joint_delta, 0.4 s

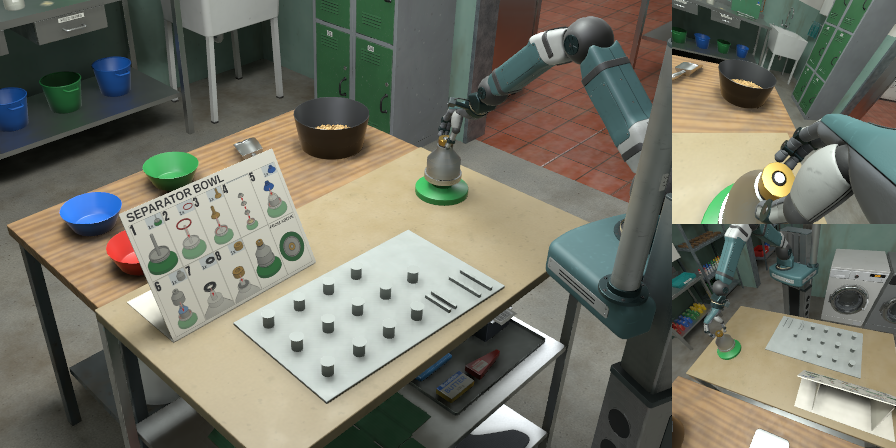R joints -3 43 91 5 30, 735 70 169, 12 30 -95, 94 -34 1, 47, tips 15 16 125, 24 77 125, 7 78 126. Torso joints 755. Base. Camera -883 1121 1158, 76 -34 -55, -41 -91 0

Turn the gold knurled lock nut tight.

R494507468543364501t500499500i500501500m500500500 B500500500
